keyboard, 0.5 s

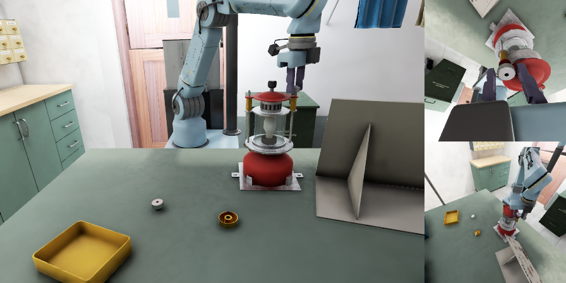R 217 145 706, 1 100 -1, -69 0 -72, 35. Base. Camera 405, -1 39 92, 100 3 0

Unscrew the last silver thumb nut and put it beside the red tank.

> d4 s17 i1 e59 l1 x1
